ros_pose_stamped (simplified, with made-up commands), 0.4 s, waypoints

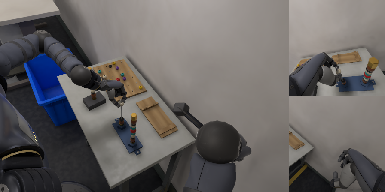R 478 -391 385, 0 0 -100, 100 0 0, 21, tips 16 22 106, 17 73 107, 6 44 74, -10 40 66, -22 39 59. L 473 43 186, 9 -36 -93, -98 -17 -3, 7, tips 15 -33 124, 15 -64 125, 7 -45 62, -11 -42 56, -22 -42 51. Base. Camera 143 -465 895, 45 50 -74, 78 -62 6
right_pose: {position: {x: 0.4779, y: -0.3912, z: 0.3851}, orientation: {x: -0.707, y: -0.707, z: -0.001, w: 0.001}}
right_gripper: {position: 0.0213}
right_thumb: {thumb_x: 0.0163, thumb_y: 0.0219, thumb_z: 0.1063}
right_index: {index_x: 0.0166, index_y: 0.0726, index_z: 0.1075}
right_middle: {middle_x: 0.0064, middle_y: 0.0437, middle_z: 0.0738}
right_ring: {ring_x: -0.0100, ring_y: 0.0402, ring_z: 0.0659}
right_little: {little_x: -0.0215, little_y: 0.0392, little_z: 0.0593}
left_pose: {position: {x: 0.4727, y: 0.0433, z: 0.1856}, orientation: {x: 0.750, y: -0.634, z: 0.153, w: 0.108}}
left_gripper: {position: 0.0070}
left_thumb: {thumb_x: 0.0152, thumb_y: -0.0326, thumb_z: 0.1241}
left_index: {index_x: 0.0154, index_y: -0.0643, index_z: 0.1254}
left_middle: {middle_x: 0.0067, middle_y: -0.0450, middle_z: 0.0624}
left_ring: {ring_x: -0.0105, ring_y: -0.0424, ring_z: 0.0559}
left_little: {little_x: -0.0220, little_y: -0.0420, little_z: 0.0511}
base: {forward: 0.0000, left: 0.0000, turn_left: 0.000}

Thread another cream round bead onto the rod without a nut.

right_pose: {position: {x: 0.4779, y: -0.3909, z: 0.3851}, orientation: {x: -0.707, y: -0.707, z: -0.001, w: 0.001}}
right_gripper: {position: 0.0211}
right_thumb: {thumb_x: 0.0165, thumb_y: 0.0225, thumb_z: 0.1060}
right_index: {index_x: 0.0172, index_y: 0.0727, index_z: 0.1074}
right_middle: {middle_x: 0.0065, middle_y: 0.0436, middle_z: 0.0733}
right_ring: {ring_x: -0.0101, ring_y: 0.0403, ring_z: 0.0654}
right_little: {little_x: -0.0208, little_y: 0.0386, little_z: 0.0595}
left_pose: {position: {x: 0.4727, y: 0.0433, z: 0.1083}, orientation: {x: 0.750, y: -0.634, z: 0.154, w: 0.108}}
left_gripper: {position: 0.0000}
left_thumb: {thumb_x: 0.0154, thumb_y: -0.0397, thumb_z: 0.1219}
left_index: {index_x: 0.0164, index_y: -0.0570, index_z: 0.1237}
left_middle: {middle_x: 0.0067, middle_y: -0.0452, middle_z: 0.0631}
left_ring: {ring_x: -0.0107, ring_y: -0.0427, ring_z: 0.0556}
left_little: {little_x: -0.0214, little_y: -0.0413, little_z: 0.0512}
